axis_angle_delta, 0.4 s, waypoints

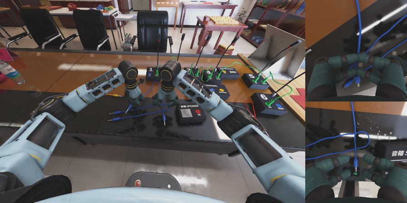R 475 -37 66, 1 0 -100, 8 -100 0, 24, tips 19 -20 109, 19 20 109, -19 20 109, -19 -20 109. L 505 137 40, 1 0 -100, -51 -86 0, 0, tips 19 9 107, 19 -3 106, -19 -6 110, -19 7 110. Base. Head 4 50. Camera 131 6 510, 64 4 -77, 7 -100 0

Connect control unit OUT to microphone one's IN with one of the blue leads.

right position: -0.2 0.1 -0.5; rotation: -0.60 0.80 -0.02 0.5; gripper: 2.3; thumb: 0.0 0.0 0.0; index: 0.0 0.0 0.0; middle: 0.0 0.0 0.0; ring: 0.0 0.0 0.0
left position: 0.1 0.4 0.0; rotation: 0.39 0.05 -0.92 1.2; thumb: 0.0 -0.2 -0.1; index: 0.0 0.2 -0.1; middle: 0.0 0.7 -0.5; ring: 0.0 -0.7 -0.5
base: 0.0 0.0 0.0
head: 0.2 0.0
